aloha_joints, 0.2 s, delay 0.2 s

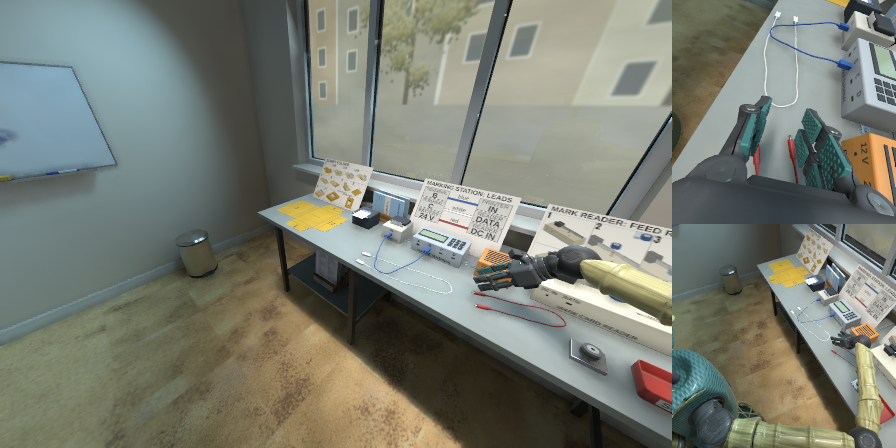R joints 91 54 84 91 126 50 -50, 859 -197 99, 20 71 -67, 96 -29 -2, 43. Torso joints 496. Base. Camera 134 35 622, 81 35 -48, 39 -92 0
[1.592, 0.936, 1.467, 1.582, 2.202, 0.869, -0.876, 0.38, 0.496, 0.000, 0.000, 0.000]

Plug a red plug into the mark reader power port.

[1.466, 0.962, 1.580, 1.488, 2.406, 1.083, -1.280, 0.41, 0.496, 0.000, 0.000, 0.000]
